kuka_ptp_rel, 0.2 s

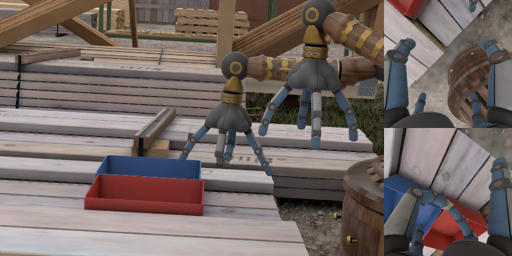R joints -37 8 38 85 -4 -88 -75, 598 -210 238, 5 0 -100, 27 96 2, 17, tips 0 -20 162, 132 0 169, 0 17 162, -121 0 175. L joints -19 -5 -15 119 -2 -114 123, 406 12 393, 0 0 -100, 0 -100 0, 195, tips 0 110 179, 110 0 179, 0 -110 179, -110 0 179. Torso joints 18. Camera 670 1547 702, 1 -98 -20, -100 -2 5

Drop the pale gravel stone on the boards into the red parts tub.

R: PTP_REL {A1 0.65, A2 4.21, A3 -1.99, A4 -4.90, A5 -2.37, A6 2.77, A7 -4.95}
R: GRIP(2.5)
